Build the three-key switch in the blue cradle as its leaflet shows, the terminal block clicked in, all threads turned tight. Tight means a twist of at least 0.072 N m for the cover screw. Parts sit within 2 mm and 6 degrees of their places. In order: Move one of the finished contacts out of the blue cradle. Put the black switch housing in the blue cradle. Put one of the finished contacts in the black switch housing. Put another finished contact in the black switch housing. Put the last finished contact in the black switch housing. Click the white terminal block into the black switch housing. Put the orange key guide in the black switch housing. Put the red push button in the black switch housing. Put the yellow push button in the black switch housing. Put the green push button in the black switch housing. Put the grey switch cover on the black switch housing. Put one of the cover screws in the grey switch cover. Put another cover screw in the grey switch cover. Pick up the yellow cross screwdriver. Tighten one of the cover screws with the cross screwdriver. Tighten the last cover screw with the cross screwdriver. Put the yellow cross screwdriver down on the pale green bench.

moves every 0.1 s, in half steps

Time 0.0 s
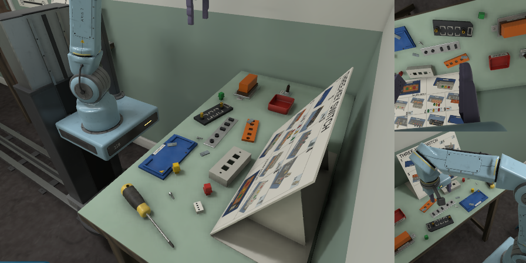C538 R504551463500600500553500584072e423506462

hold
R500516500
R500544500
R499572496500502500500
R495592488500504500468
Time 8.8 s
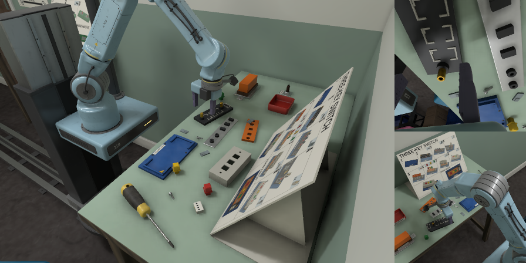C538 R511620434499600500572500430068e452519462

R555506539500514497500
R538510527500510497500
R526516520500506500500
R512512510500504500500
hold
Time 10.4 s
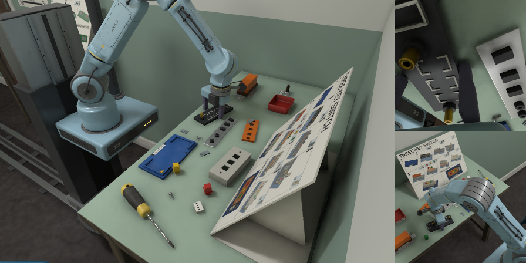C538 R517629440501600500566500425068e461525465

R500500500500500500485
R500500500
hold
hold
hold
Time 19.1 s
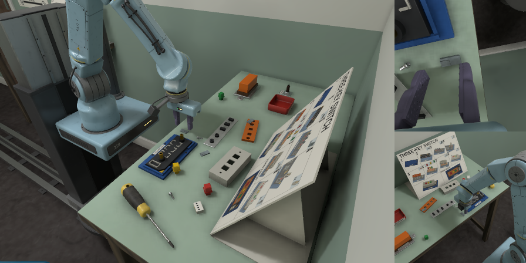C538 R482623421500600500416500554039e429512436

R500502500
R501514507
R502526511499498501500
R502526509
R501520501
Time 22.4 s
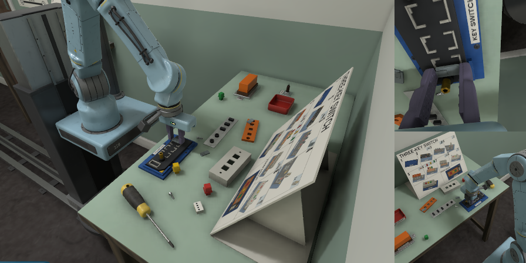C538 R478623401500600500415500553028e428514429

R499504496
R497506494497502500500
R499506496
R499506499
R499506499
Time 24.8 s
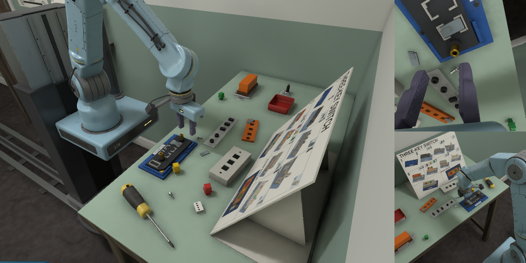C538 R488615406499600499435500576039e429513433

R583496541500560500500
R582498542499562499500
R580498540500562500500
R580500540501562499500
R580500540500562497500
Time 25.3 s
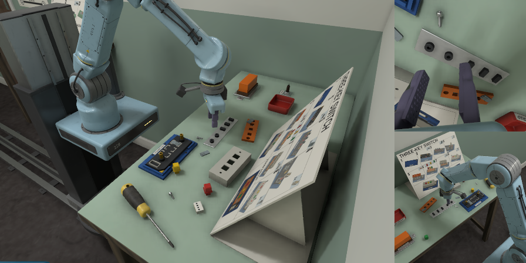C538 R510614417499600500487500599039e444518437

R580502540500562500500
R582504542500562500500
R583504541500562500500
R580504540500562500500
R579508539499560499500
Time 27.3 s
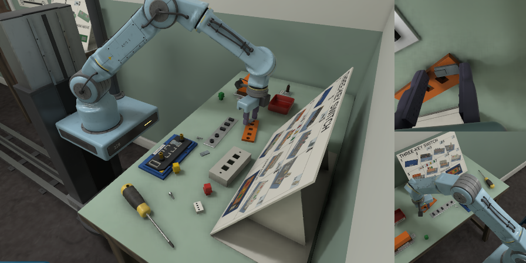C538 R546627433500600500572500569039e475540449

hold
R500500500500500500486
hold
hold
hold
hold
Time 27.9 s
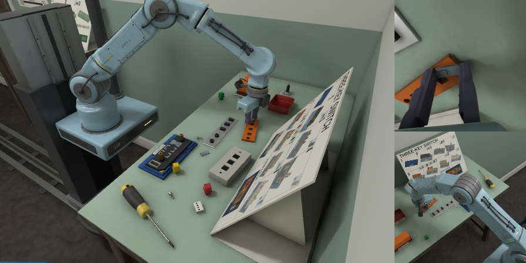C538 R546627433500600500572500570028e475540449

R500500500500500500496
hold
hold
R500482500
R497464497500498500500
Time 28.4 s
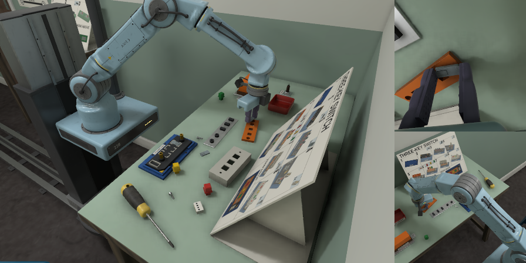C538 R546624433500600500572500570028e475539449

R482452489500488500500
R464452481500474500500
R440458470500456500500
R424472461500444503500
R416482455501440501500
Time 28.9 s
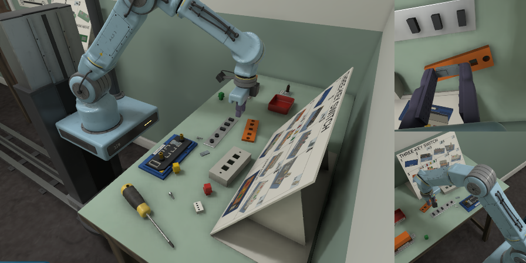C538 R534615427500600500547500588028e463529444

R416488455501440501500
R416490455500440500500
R418494458500440500500
R416496458500438500500
R417498457499440501500
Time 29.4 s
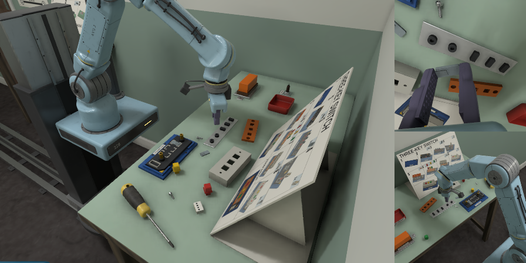C538 R509613414500600500486500599028e446519437

R416500455499440501500
R417502457501440501500
R417504457501440501500
R416508455500438500500
R420512460500440500500
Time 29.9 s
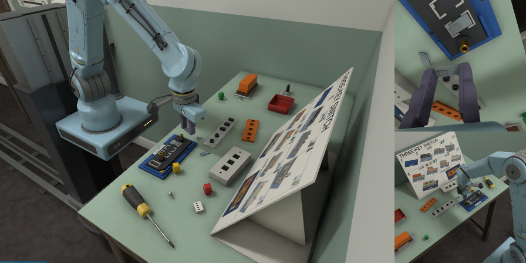C538 R486614401500600499434500575028e431514432

R424518461500446500500
R442524469500458500500
R463528480500472500500
R481532491500486500500
R493530495500494500500
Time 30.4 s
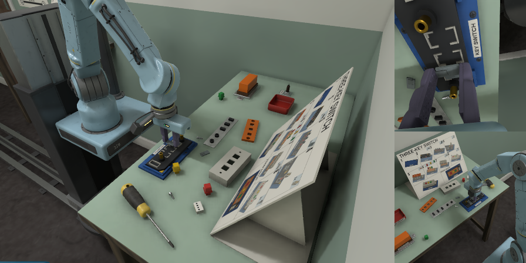C538 R474621396500600499415500553028e425513428

R499518499
R500506500
hold
hold
hold
R499502499
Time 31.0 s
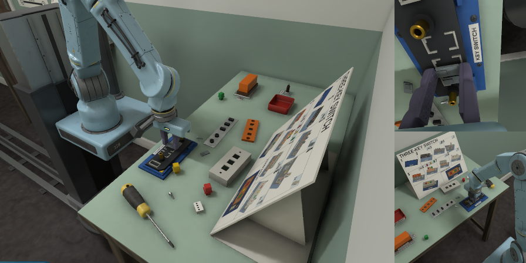C538 R474623395500600499415500553028e426514426

R497504497
R497506497
R497506497
R499506499
R500506500
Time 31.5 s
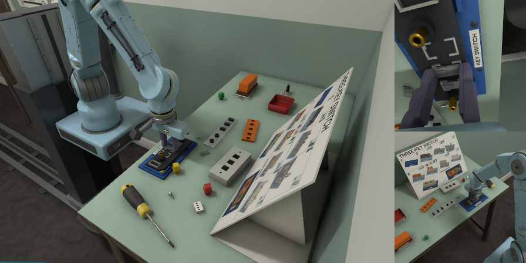C538 R474624395500600499415500553028e426515425

hold
R500502500
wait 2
R500502500500500500510
R500502500500500500506
hold
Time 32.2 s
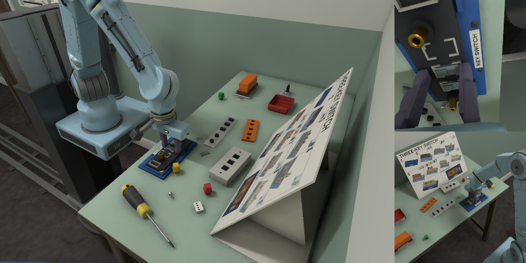C538 R474625395500600499415500553034e426515425

hold
hold
R499500501
hold
R499500501
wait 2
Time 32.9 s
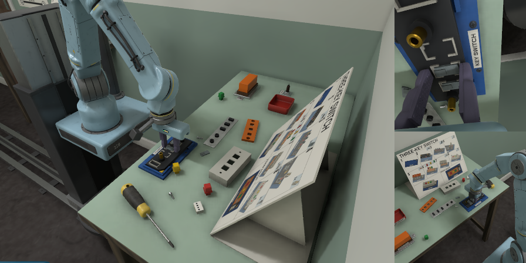C538 R473625395500600499415500553034e426515425

R500482500
R501466499500504500500
R510472499500518500500
R518490499500534500500
R527498500500548500500
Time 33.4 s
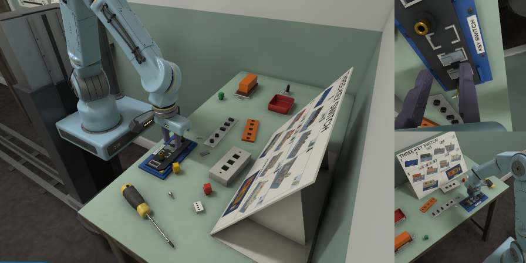C538 R476619395500600499426500567034e426513428

R533498500500558500505
R534498502500562500500
R533500500500562500500
R533500500500560500500
R534500499500560500500
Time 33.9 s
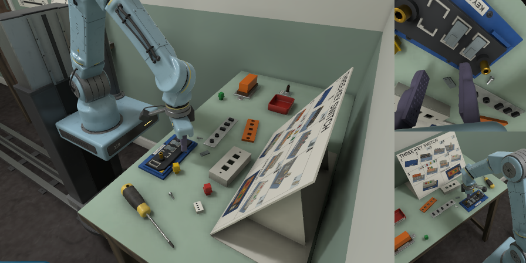C538 R485619395500600500475500597039e433515429

R533500500499562501500
R533500500500562500500
R535500500500562500500
R533502500500562500500
R533502500500560500500
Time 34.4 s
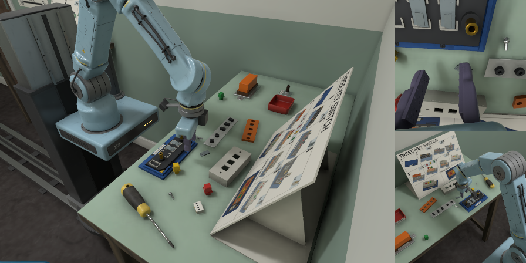C538 R494619395500600500534500594039e441518431

R533502500500560500500
R533504500500562500500
R533504500500560500500
R533504500500558500500
R530508500500554500500
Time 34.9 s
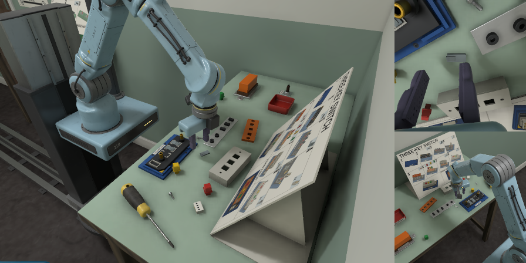C538 R502620395500600501576500565039e449522434

R521514500499540499500
R513516499499524499500
R506510500500512500500
hold
R500500500
hold
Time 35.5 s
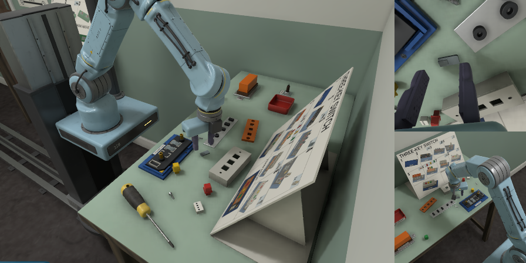C538 R506623395500600500588500547039e453524434

R500502500
R502514496
R503526492
R502528493
R500522497
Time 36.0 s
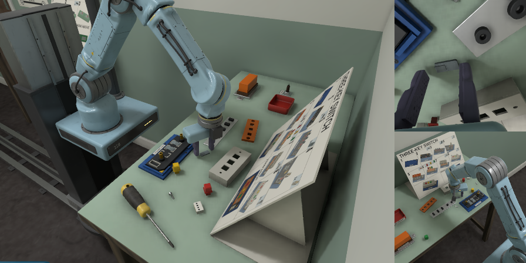C538 R506628394500600500588500547039e455526433

R499514499
R500508500
R500504500
hold
hold
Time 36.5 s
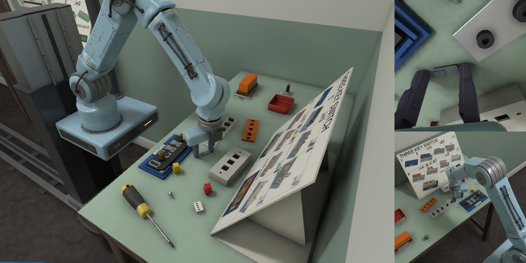C538 R506629394500600500588500547039e456527432

R500500500499500501486
hold
hold
hold
hold
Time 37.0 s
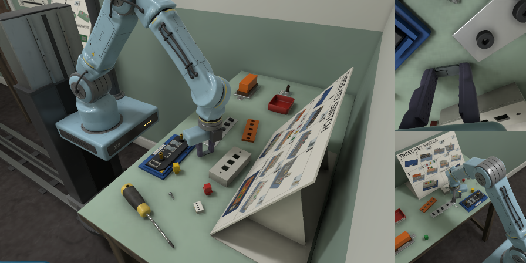C538 R506629394499600500588501547028e456527432

R500500500500500500496
hold
hold
R500482500
R497466500500496500500
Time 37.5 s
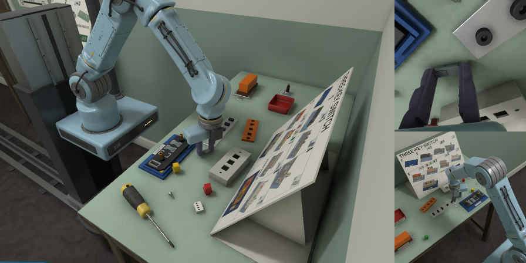C538 R506627394499600500588501548028e456527433

R489464499500482500500
R479472498500466500500
R472480496500452500500
R466488496500444500500
R463492495500440500500
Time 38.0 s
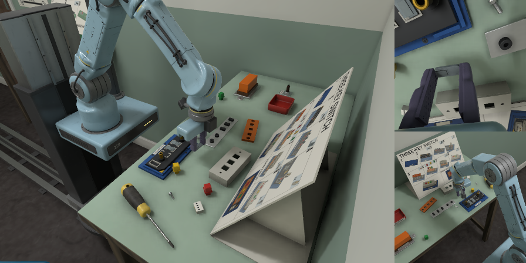C538 R499621393500600499562501578028e448522432

R463494495500438500500
R463496495500438500500
R463498495500438500500
R465498497500438500500
R465498497500438500500
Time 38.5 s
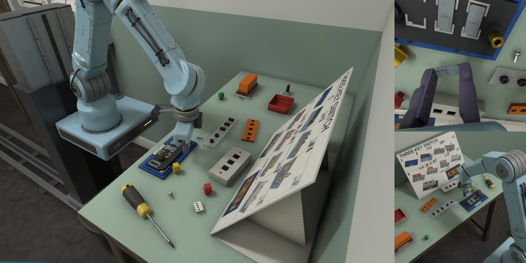C538 R490620392500600499513501599028e439518429

R463500495500438500500
R463500495500438500500
R462500497500438500500
R463500495500440500500
R463500495500438500500
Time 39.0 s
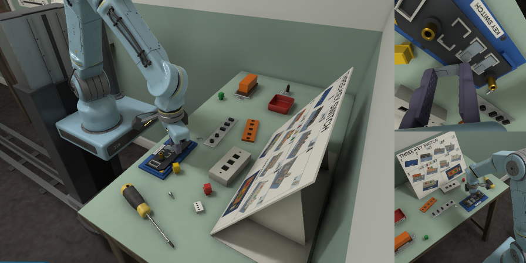C538 R479620390501600499451501587028e430515426

R463502495500438500500
R466504496499442499500
R469506496500448497500
R476510497500462500500
R485514498500474500500
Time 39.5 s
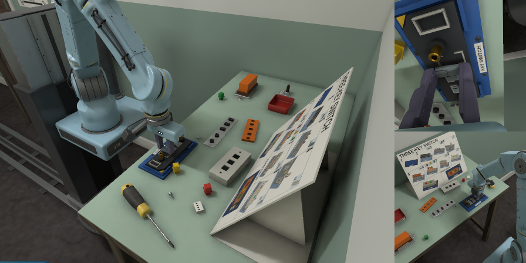C538 R471622390502600499417502556028e423514424

R493510501
R497502500500496500500
hold
hold
hold
R499504499
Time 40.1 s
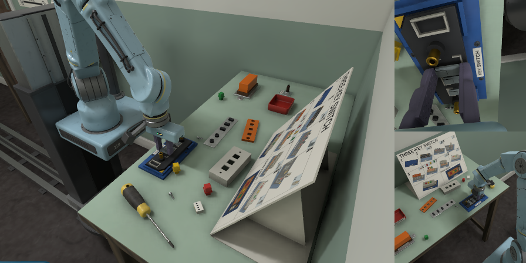C538 R470623390502600499415502553028e423514424

R497506497
R497506497
R499506499499500501500
R499506499
R500506500
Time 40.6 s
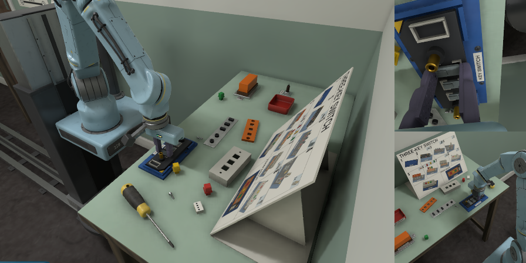C538 R470624389501600499415502552028e423515423

hold
hold
R500502500500500500510
R500502500500500500506
hold
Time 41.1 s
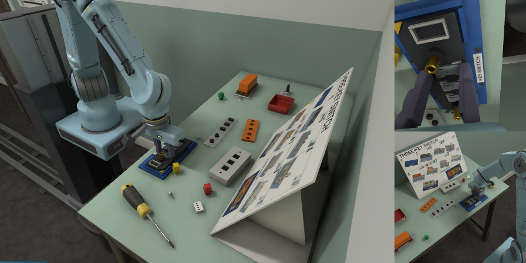C538 R470625389501600498415502553034e423515423

hold
hold
R499500501
hold
R499500501
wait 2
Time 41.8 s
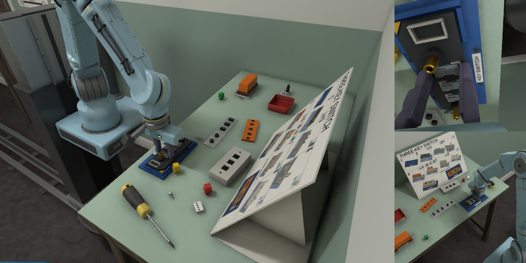C538 R470624389501600499415502553034e423515423

R500472500
R500448497500504500500
R502454490497520503500
R507478480495538507500
R511490474492552510500
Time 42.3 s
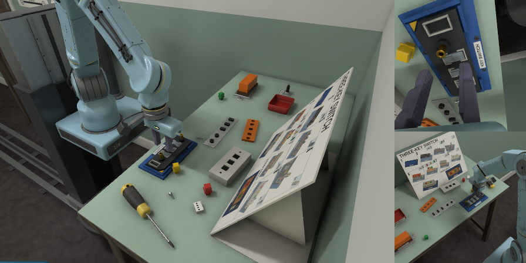C538 R470616387499600497424501565034e422513427

R510494472490560512500
R508496471491564514500
R508496471492564512503
R510496469494566514500
R510498472495564515500
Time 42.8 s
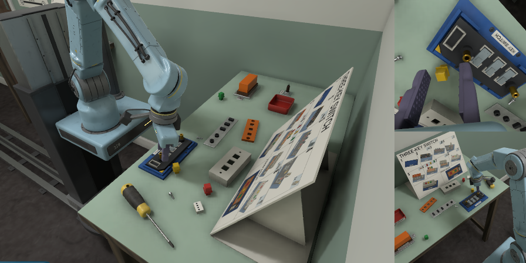C538 R473614379484599495474501597037e432517425

R510500472498564515500
R508500473501564516500
R510498475504564516500
R512498475504562516500
R511500474505564514500
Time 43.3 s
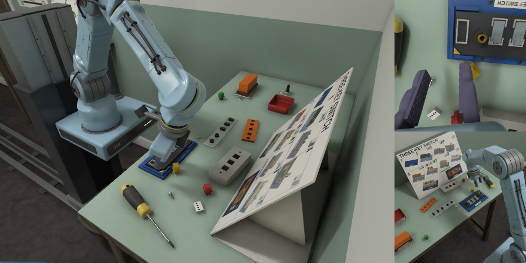C538 R476614372470595510535501594037e443525418

R512500475506564513500
R512500475509564513500
R514500477511564512500
R514502477512564508500
R514500477514564506500
